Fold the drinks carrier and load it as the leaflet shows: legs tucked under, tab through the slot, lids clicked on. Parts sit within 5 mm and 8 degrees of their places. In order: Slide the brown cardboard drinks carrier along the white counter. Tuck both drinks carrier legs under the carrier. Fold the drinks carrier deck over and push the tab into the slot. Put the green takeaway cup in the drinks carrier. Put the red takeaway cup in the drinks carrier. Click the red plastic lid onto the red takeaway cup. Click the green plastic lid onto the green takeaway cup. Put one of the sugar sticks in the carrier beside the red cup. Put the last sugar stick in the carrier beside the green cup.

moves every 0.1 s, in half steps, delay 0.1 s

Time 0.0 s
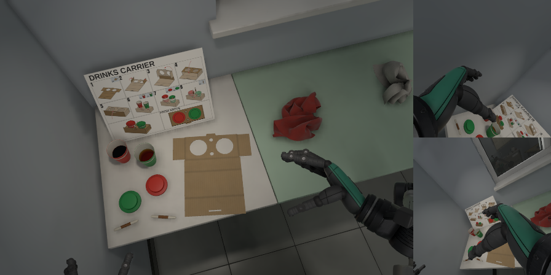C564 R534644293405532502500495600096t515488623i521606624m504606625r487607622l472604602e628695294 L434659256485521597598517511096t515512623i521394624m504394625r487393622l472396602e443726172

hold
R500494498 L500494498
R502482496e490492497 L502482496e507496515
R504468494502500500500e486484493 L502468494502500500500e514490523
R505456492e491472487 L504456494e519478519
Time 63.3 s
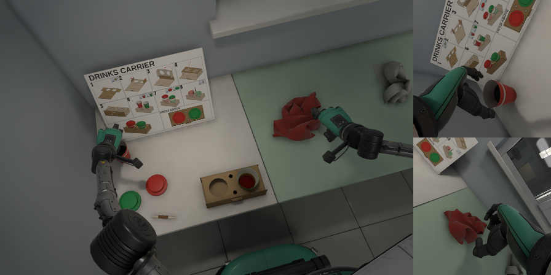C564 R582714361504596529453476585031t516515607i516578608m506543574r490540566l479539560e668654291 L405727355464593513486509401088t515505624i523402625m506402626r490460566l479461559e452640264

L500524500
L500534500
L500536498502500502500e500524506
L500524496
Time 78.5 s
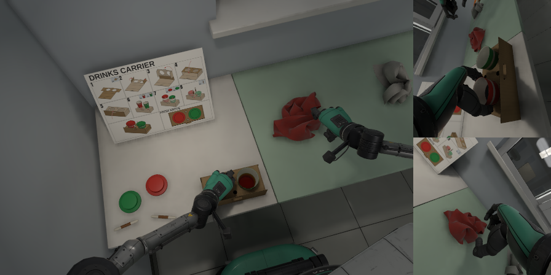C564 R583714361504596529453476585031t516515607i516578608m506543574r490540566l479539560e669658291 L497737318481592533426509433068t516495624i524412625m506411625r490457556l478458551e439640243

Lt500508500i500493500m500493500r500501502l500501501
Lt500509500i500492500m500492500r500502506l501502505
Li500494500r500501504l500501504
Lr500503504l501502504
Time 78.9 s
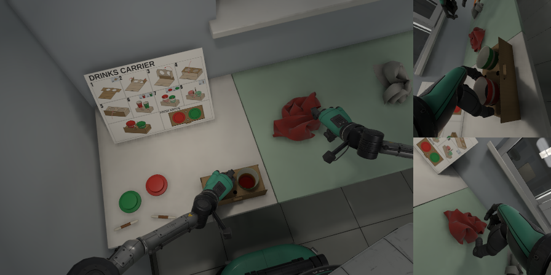C564 R583714361504596529453476585031t516515607i516578608m506543574r490540566l479539560e669658291 L497737318481592533426509433083t515502624i524405626m506404625r490458558l478460552e439640243

Lr500502504l501501504
hold
Ll500499503
Lr500500502l500500501
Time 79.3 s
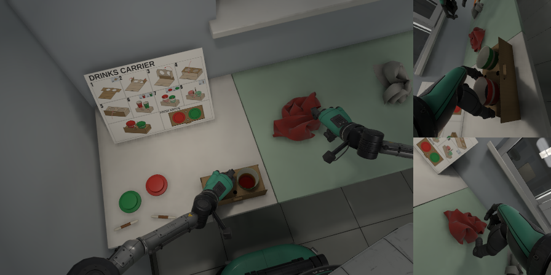C564 R583714361504596529453476585031t516515607i516578608m506543574r490540566l479539560e669658291 L497737318481592533426509433088t515505624i524402625m506402625r490460564l479461558e439640243

L500496498l500500501
L500490498
L502478496r500499501
L502464498
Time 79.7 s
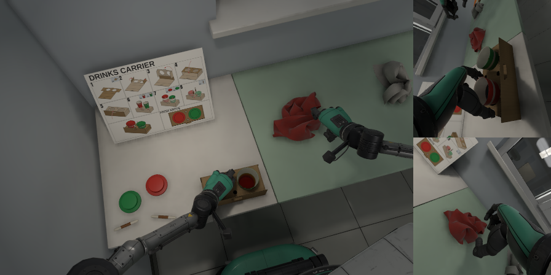C564 R583714361504596529453476585031t516515607i516578608m506543574r490540566l479539560e669658291 L497736318481592533426509433088t515505624i524402625m506402625r490460565l479461559e439639242

L500456500
L500460500
L500472500
L500486500
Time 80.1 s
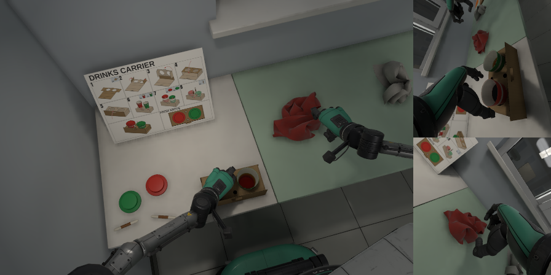C564 R583714361504596529453476585031t516515607i516578608m506543574r490540566l479539560e669658291 L497728318481592533426509433088t515505624i524402625m506402625r490460566l479461559e441632240

hold
hold
R500498500
R500486500e502514494 L500488500e496498494
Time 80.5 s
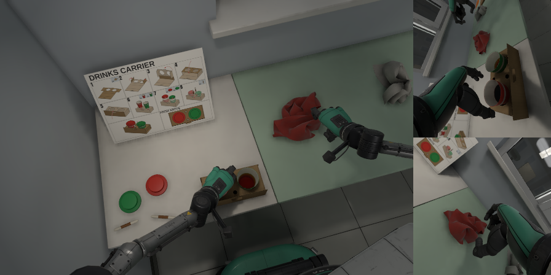C564 R583714361504596529453476585031t516515607i516578608m506543574r490540566l479539560e669658291 L497726318481592533426509433088t515505624i524402625m506402625r490460566l479461559e442630239

R500468500e503520488 L500470500e493488487
R502456498e501512484 L500454500502500500500e493476485
R502454498e499504484 L500452498e495470488
R502462498e497508486 L500462498e497474492
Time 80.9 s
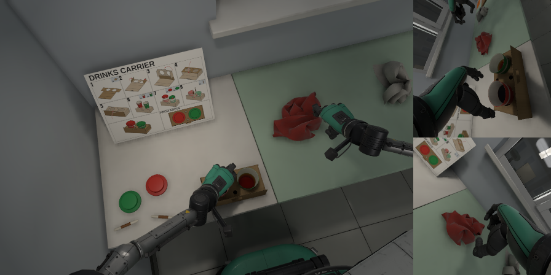C564 R582710361504596529453476585031t516515607i516578608m506543574r490540566l479539560e670661289 L497722318481592533426509433088t515505624i524402625m506402625r490460566l479461559e441627237

R500476500e495520490 L500476500e496484494
R502494502e495532492 L498492502498500500500e496498498
Re494526496
R500500502
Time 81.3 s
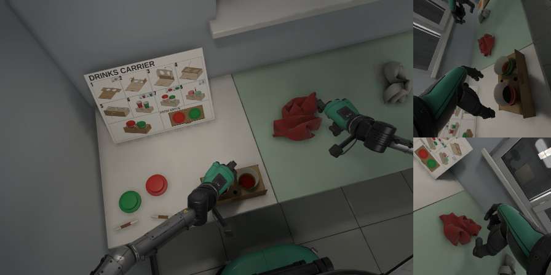C564 R583703360503596528453476585031t516515607i516578608m506543574r490540566l479539560e669664286 L497715318481592533426509433088t515505624i524402625m506402625r490460566l479461559e440623236

hold
hold
hold
L492496503502498502500
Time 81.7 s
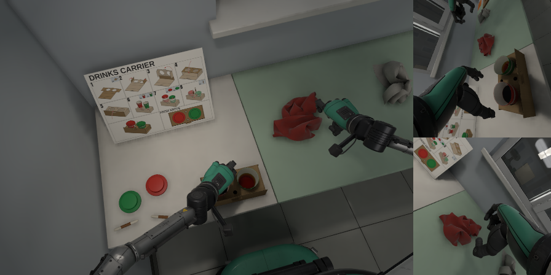C564 R583703361503596529453476585031t516515607i516578608m506543574r490540566l479539560e669666286 L497715318481593533426509433088t515505624i524402625m506402625r490460566l479461559e440624236

R500500500 L473492512504494504500
L448484520508488507500
L422476527511482509500e483518459
L396470529515476511500e476526440
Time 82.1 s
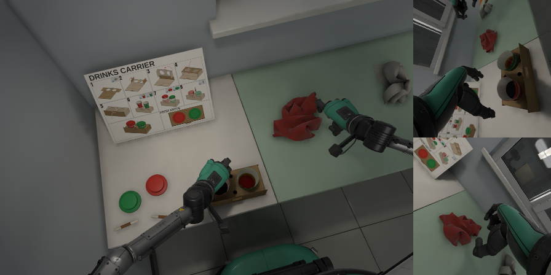C564 R583703361503596529453476585031t516515607i516578608m506543574r490540566l479539560e669666286 L491714320477591535429509430088t515505624i524402625m506402625r490460566l479461559e440624233

L372466527517470511500e479530434
L356466520517464513500e481538430
L347470509515460513500e483554429
L344480495511458511500e485568423
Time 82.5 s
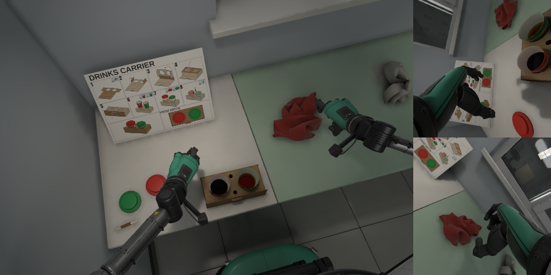C564 R583703361503596529453476585031t516515607i516578608m506543574r490540566l479539560e669666286 L465706326463584539444513418088t515505624i524402625m506402625r490460566l479461559e435630220

L349494481507458509500
L362510472504460504500
L382530468500462500500e507602450
L408548468496466496500e513614463
